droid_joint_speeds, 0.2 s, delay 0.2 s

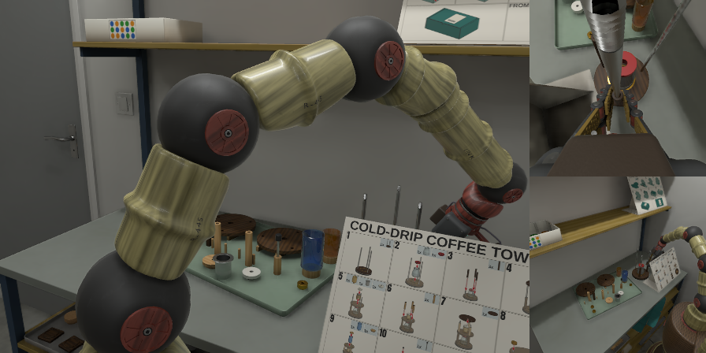R joints 51 25 35 66 32 67 -125, 529 -405 941, 29 42 -86, 84 -55 1, 18. Torso joints 185. Base. Camera -361 -225 1397, 94 17 -28, 19 -98 2

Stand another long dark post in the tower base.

[0.00, -0.03, 0.01, 0.03, 0.00, -0.01, -0.01, 0.77, 0.000, 0.000, 0.000, 0.00]
